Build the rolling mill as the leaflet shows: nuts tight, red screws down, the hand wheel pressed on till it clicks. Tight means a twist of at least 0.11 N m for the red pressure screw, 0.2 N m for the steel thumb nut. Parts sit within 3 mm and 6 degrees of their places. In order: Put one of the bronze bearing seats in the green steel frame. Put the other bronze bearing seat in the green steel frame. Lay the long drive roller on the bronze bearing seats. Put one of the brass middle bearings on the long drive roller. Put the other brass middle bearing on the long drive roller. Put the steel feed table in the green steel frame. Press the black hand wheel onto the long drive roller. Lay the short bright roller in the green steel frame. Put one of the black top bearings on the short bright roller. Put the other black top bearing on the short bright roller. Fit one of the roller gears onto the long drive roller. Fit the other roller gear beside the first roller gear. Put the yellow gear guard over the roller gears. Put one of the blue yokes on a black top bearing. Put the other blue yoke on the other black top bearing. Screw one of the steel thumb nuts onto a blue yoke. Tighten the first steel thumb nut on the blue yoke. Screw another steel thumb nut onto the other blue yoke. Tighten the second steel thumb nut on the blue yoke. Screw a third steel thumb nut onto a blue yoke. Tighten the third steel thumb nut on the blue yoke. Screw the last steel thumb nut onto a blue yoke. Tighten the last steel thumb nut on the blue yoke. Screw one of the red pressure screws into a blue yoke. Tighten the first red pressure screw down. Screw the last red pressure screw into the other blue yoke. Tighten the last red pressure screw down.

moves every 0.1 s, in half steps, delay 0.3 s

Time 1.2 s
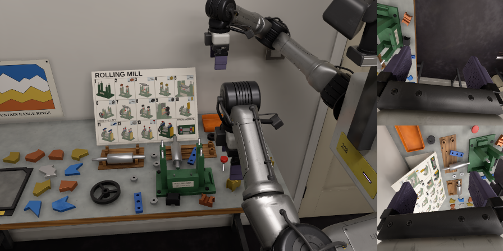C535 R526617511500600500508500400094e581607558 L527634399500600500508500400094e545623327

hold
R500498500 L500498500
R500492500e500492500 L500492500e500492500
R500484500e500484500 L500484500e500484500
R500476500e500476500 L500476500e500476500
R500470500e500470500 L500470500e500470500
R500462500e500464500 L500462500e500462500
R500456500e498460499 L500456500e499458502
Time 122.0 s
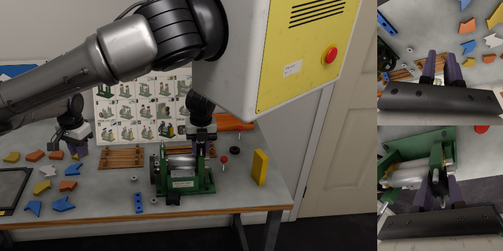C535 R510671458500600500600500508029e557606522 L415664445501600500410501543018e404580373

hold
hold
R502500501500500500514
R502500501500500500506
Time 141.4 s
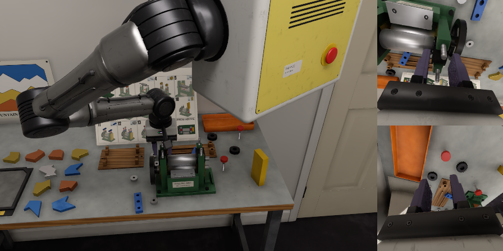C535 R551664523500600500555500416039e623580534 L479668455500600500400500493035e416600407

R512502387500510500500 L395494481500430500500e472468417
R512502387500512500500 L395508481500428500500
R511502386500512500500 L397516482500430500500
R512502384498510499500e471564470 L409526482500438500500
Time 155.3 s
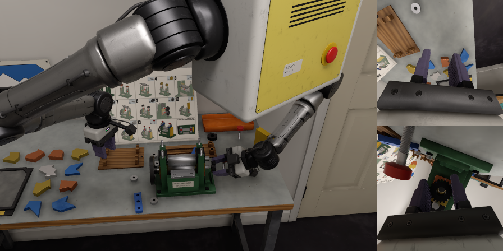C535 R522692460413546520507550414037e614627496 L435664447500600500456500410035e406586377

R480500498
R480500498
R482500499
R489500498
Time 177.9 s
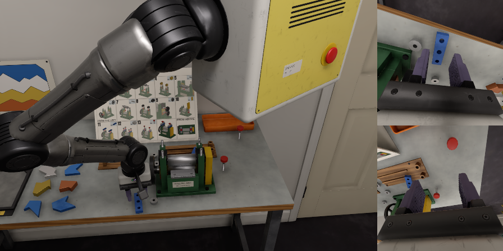C535 R545664517500600500600500493062e615579538 L459695430500600500402500480038e414601380

R507500516501514498500
hold
hold
hold
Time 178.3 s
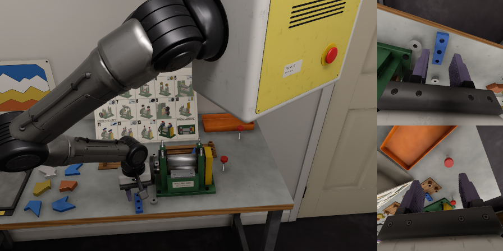C535 R551663530500600500591500459062e621577536 L459695430500600500402500480038e414601380

hold
L499514497500502500500
L499530497e507510511
L501540498
L500542500
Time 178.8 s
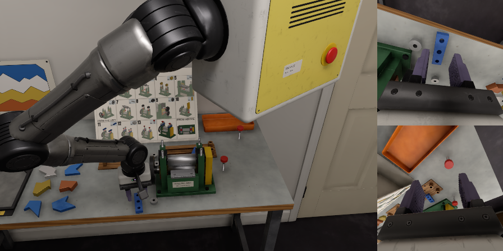C535 R551663530500600500590500457062e621577536 L459695430500600500402500480038e414601381

L501538498
R500500500 L501530498
L499518502
hold
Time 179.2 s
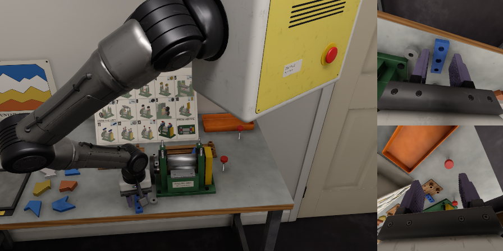C535 R551663530500600500591500458062e621577536 L459703429500600500402500481038e416605383

hold
hold
L500500500500500500462
hold
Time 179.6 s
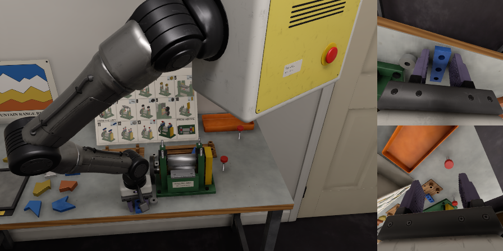C535 R551663530500600500591500458062e621577536 L459707429500600500402500481038e418607384

hold
hold
hold
hold
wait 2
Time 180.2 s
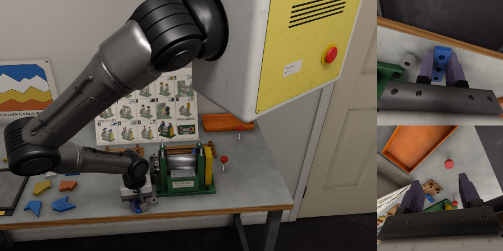C535 R551663530500600500591500458062e621577536 L459707429500600500402500481024e418607384

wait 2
L501482498
L500460500
L501434503
L505412507500502500500e472460493
L511394513e469454498
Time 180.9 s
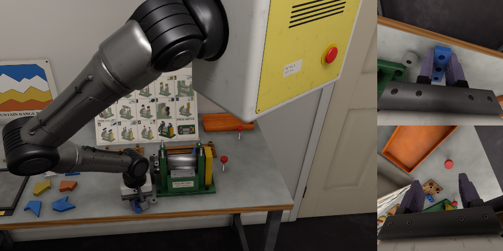C535 R551663530500600500591500458062e621577536 L459705429500600500402500481024e417606383

L516382521500502500500e473456503
L519378523500504500500e477460508
L525382528500504500500e482468519
L538400543500506500500e492486549
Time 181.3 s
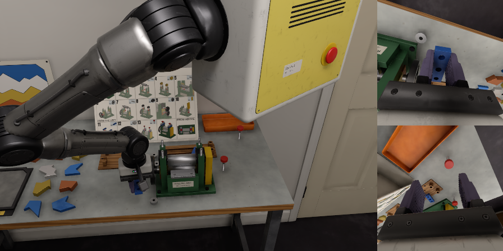C535 R551663530500600500591500458062e621577536 L460684431500600500402500482024e412598381

L554424559500508500500e505504579
L564460572500510500500
L564494572500510500500
L544518548500506500500
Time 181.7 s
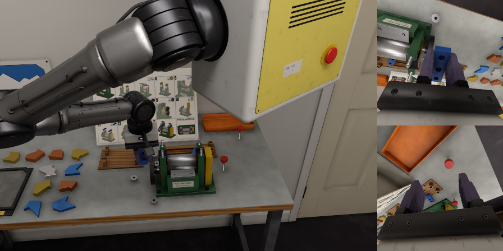C535 R551664530500600500591500458062e621577536 L466662437500600500401500485024e408591386

L518526520
L502518504
L501506503
hold
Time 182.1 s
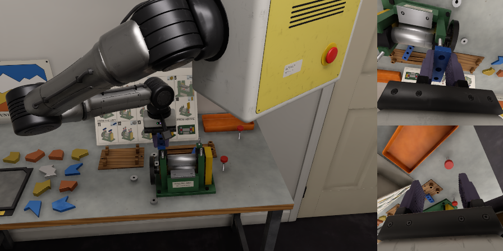C535 R551663531500600500591500458062e621577536 L479660451500600500400500491024e413597404

hold
L499508497500502500500
L499516497
L501526498
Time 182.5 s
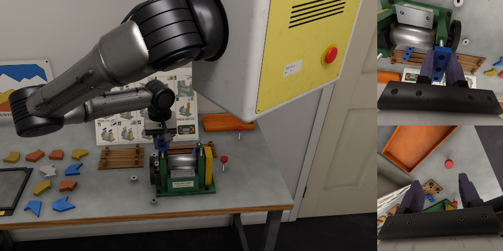C535 R551663530500600500591500458062e621577536 L479661452500600500400500491024e414598405

L500530500
L500530500
L500524500
L500512500
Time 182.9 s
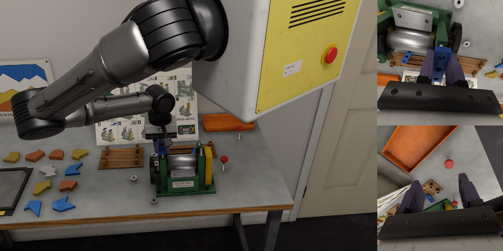C535 R551663530500600500591500458062e621577536 L479665451500600500400500492024e415600404

L500502500
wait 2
L500502500500500500515
L500502500500500500506
hold
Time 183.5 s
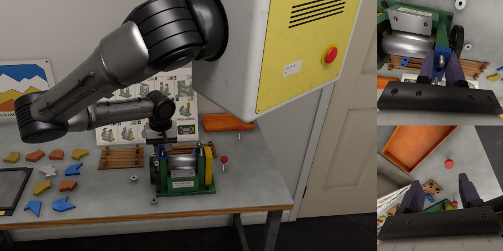C535 R551663530500600500591500458062e621577536 L479670451500600500400500492024e416602404

L500502500
hold
hold
hold
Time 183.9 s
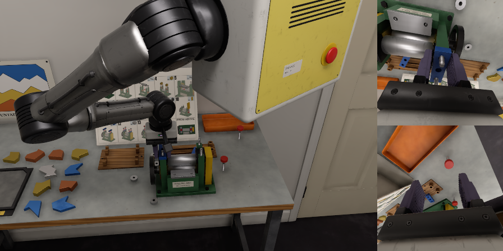C535 R551664530500600500591500458062e621577536 L479670451500600500400500492030e416602404

hold
R489506491503500502469 L500484500
R477514480505498503500 L498466499e489482503
R459522462506498506500 L489450498500494500500e482474499
R446530450510498506500 L479444497500486500500e477470489
R434538434514496508500 L459454495500472500500
R426542429516494509500 L439470494500458500500
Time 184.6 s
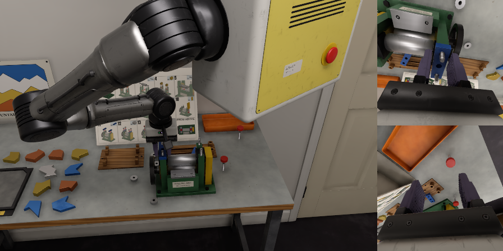C535 R548665528499600502591502458062e619578536 L479666451500600500400500492030e415600404

R423544425516494509500e418566485 L417482491500444500500
R422542427516496509500 L402492489498434499500
R420542426517496510500 L395504490500430500500
R424544428516496509500 L396514488500430500500
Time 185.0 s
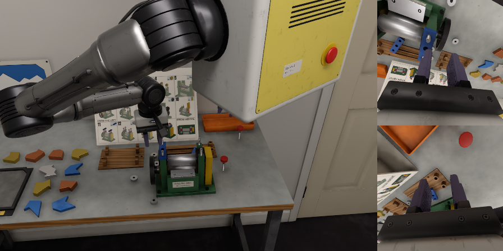C535 R537672517494599510591509461036e606591535 L472657451500600500403500476030e410594398

R435544437514496508500 L408526488500436500500
R447544453510496506500 L423534492500448500500e498490468
R467542476 L449532496500464500500
R482534494502500501500 L466520499502478501500
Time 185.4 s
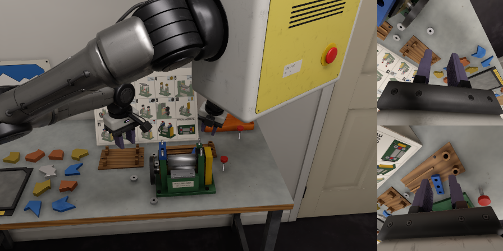C535 R519681501487597521592520466031e587606528 L451656449500600500426500432030e406588382

R496518502 L484510500502490501500
hold
hold
L503500499500500500500
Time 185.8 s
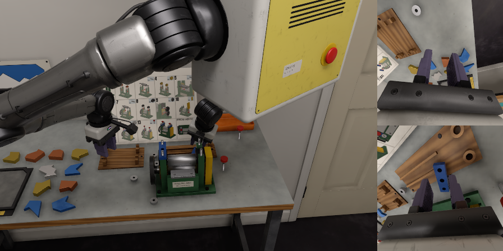C535 R509691492483595527592525469031e578613521 L436663447500600500454500411030e406587377

hold
R498498499501500498507 L500500500
R497492498499500495500
R492486493495502488500
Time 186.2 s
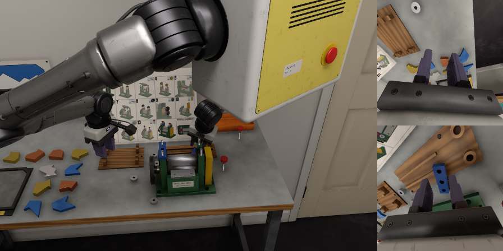C535 R509692492483595527591526469031e578614521 L435664447500600500457500410030e406587377

R488486489494502483500
R486492485491502479500
R490506490495502485500
R497518498
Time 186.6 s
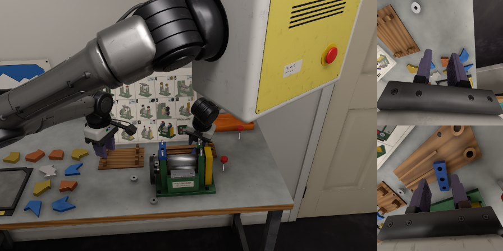C535 R508690491489596526593519467038e576613521 L435664447500600500457500410030e406587377

R503516499
hold
R497500501
hold
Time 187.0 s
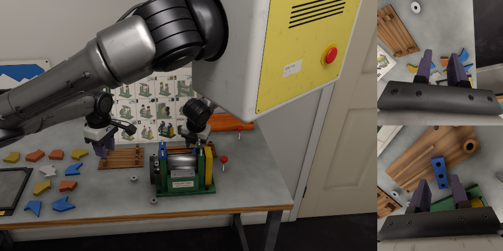C535 R506692490498597523594510466038e570614519 L435664447500600500457500410030e406587377

R500502500
R499514502
R497528501501500498500
R496538500e485508486
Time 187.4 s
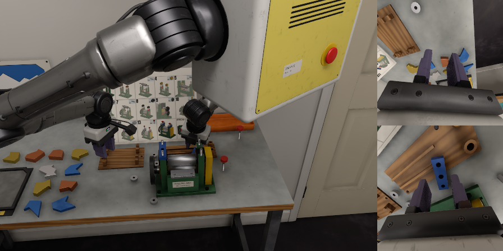C535 R506692490498597523594510466038e570614519 L435664447500600500457500410030e406587377

R496542500
R496540502
R497532501
R497516501
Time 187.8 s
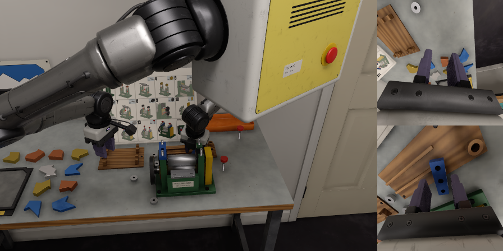C535 R505698490498597523594510466038e568616517 L435664447500600500457500410030e406587377

hold
hold
R500500500500500500462
hold
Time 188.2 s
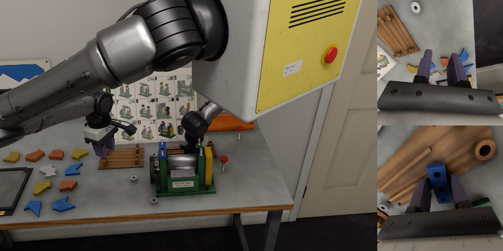C535 R504704490498597523594510466038e567618514 L435664447500600500457500410030e406587377

hold
hold
hold
hold
hold
